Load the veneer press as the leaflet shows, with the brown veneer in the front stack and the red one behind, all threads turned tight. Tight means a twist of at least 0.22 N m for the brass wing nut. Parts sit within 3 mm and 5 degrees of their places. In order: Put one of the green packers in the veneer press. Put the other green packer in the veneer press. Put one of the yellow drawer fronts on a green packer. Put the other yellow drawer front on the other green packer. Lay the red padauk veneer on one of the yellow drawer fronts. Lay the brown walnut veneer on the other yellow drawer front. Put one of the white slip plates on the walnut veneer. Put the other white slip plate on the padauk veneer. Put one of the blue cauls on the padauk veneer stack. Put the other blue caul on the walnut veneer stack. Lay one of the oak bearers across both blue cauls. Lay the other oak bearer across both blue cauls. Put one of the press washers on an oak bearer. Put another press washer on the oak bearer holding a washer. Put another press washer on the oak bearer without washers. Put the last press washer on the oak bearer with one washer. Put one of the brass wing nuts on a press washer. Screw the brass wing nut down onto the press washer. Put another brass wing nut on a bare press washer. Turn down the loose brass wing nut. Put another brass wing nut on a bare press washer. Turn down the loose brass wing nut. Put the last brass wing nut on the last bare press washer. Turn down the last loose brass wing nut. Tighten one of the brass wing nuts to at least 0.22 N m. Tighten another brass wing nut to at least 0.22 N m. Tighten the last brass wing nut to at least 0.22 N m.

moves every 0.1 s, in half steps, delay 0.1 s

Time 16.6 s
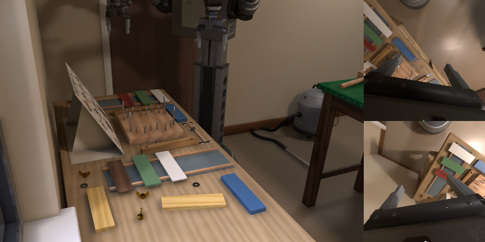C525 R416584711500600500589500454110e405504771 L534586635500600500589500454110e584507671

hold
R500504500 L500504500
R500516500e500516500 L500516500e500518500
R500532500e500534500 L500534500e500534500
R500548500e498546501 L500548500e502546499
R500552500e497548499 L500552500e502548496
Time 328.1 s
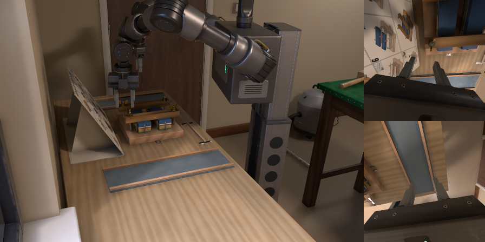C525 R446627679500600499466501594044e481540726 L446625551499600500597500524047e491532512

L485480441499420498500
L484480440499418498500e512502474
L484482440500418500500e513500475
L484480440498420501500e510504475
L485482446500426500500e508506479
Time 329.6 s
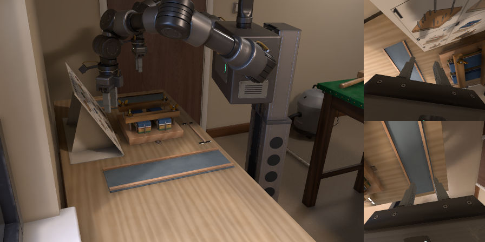C525 R446626679500600499466501594044e481540726 L440617527500600500521500598047e496534502

hold
hold
hold
hold
hold
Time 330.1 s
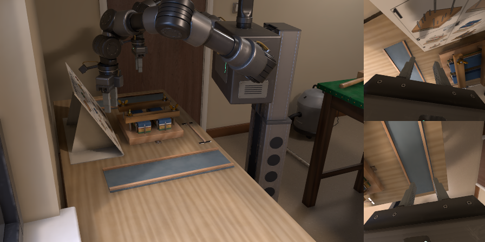C525 R446627679500600499466501594044e481540726 L440617527500600500521500598047e496534502

done
